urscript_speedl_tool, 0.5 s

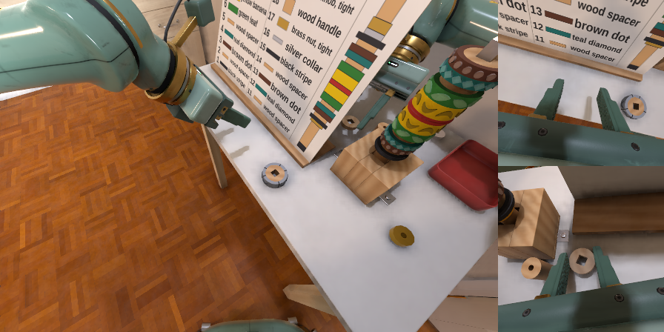R 218 285 296, -50 71 -49, -70 0 72, 34. L -27 246 272, 53 76 37, 58 0 -82, 48. Base. Camera 1029, 0 85 53, 100 0 0

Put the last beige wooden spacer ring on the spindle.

speedl(in_tool([0.161, 0.001, -0.094, -0.47, 0.00, 0.46]), a=5) # right
rq_move(254) # right
speedl(in_tool([0.000, 0.000, 0.000, 0.00, 0.00, 0.00]), a=5) # left
rq_move(143) # left
set_base([0.000, 0.000, 0.000])
